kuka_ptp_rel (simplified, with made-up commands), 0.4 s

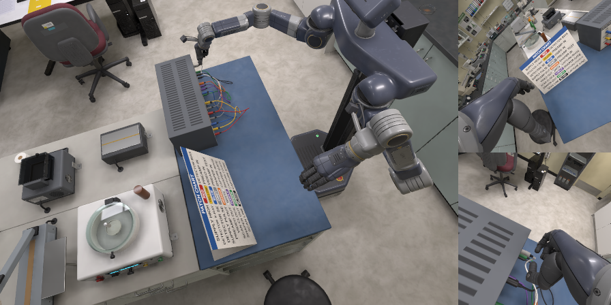R joints 46 91 -79 57 57 -91 104, 633 -435 1020, 26 20 -94, 1 -98 -21, 11, tips 17 29 106, 17 66 108, 7 44 74, -10 40 65, -21 38 59. L joints 81 98 -30 86 90 -113 9, 376 431 1261, 0 0 -100, -100 0 0, 96, tips 15 12 123, 21 -106 124, 4 -106 125, -13 -107 122, -28 -104 102. Torso joints 566. Base. Camera 635 669 1994, -1 -47 -88, -96 26 -12

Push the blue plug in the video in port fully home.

R: PTP_REL {A1 -2.37, A2 2.87, A3 0.82, A4 9.35, A5 2.55, A6 -7.98, A7 9.53}
R: SET_ring({ring_x 0.0, ring_y 0.2, ring_z 1.3})
R: SET_little({little_x -0.5, little_y 1.0, little_z 0.5})
L: PTP_REL {A1 0.05, A2 -0.35, A3 -0.12, A4 0.41, A5 -0.10, A6 0.12, A7 0.08}
SET_torso({t1 2.3})
